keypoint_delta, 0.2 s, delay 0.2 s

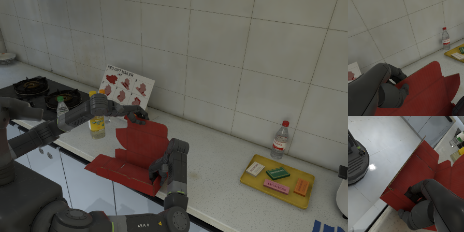R -31 869 883, 15 99 -4, -92 15 36, 3, tips 18 39 123, 25 56 123, 5 56 123, -12 57 119, -28 59 108. L -117 650 1009, 45 89 2, -58 31 -75, 0, tips 18 -60 115, 22 -72 125, 5 -67 124, -12 -63 121, -27 -83 110. Base. Camera 1702, 2 51 86, 100 -4 0

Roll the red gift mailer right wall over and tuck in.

R505508498491502497483500500t500499500i501501500m500501500r500501500l501501500 L502507503496502497496502497t496483486i499520495m500512495r500500499l500500500 B500500500
